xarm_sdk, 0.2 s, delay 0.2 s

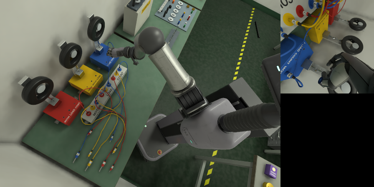R 209 -641 181, 2 -86 -52, 100 0 4, 12, tips 14 23 91, 14 57 92, 6 37 62, -9 33 55. Base. Camera 428 -128 891, -31 -24 -92, -86 48 17
arm.set_servo_cartesian([209.4, -640.9, 180.5, 175.7, 58.8, 86.6])
arm.set_gripper_position(123)
arm.move_thumb(14.4, 22.5, 90.5)
arm.move_index(14.3, 56.8, 91.5)
arm.move_middle(5.6, 36.9, 61.7)
arm.move_ring(-8.7, 33.4, 55.4)
base.move(0.0, 0.0, 0.0)

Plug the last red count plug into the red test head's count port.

arm.set_servo_cartesian([304.1, -555.1, 187.0, 170.2, 42.6, 72.6])
arm.set_gripper_position(121)
arm.move_thumb(13.7, 22.4, 90.6)
arm.move_index(14.3, 56.6, 91.5)
arm.move_middle(5.6, 37.0, 61.7)
arm.move_ring(-8.7, 33.4, 55.6)
base.move(-0.1, 0.0, 0.0)
